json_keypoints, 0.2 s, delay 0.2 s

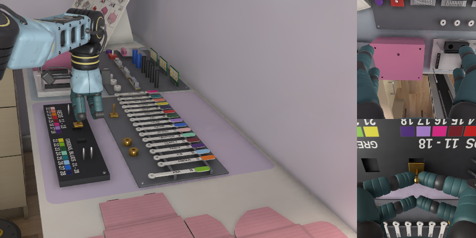R 390 -224 804, 0 0 -100, 1 100 0, 0, tips 19 -8 109, 19 9 109, -19 7 109, -19 -7 109. L 498 246 1023, 0 0 -100, 0 -100 0, 112, tips 19 66 131, 19 -66 131, -19 -66 131, -19 66 131. Base. Camera 243 -1046 1216, 38 82 -43, 92 -38 8
{"right": {"points": [390.5, -223.1, 924.4, 390.4, -233.7, 804.5, 390.6, -213.4, 804.4], "thumb": [18.6, -7.8, 109.1], "index": [18.6, 8.8, 109.4], "middle": [-18.6, 6.6, 108.6], "ring": [-18.6, -6.6, 108.6]}, "left": {"points": [498.4, 246.5, 1143.1, 498.2, 180.6, 1023.1, 498.1, 312.3, 1023.1], "thumb": [18.6, 66.1, 131.0], "index": [18.6, -66.1, 131.0], "middle": [-18.6, -66.1, 131.0], "ring": [-18.6, 66.1, 131.0]}, "base": [0.0, 0.0, 0.000]}

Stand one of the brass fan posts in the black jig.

{"right": {"points": [390.7, -222.9, 919.4, 390.6, -233.4, 799.4, 390.8, -213.4, 799.3], "thumb": [18.6, -6.3, 107.8], "index": [18.6, 5.4, 107.1], "middle": [-18.6, 5.5, 107.6], "ring": [-18.6, -5.5, 107.6]}, "left": {"points": [498.5, 246.4, 1143.0, 498.2, 180.7, 1023.0, 498.2, 312.4, 1023.1]}, "base": [0.0, -0.1, 0.000]}
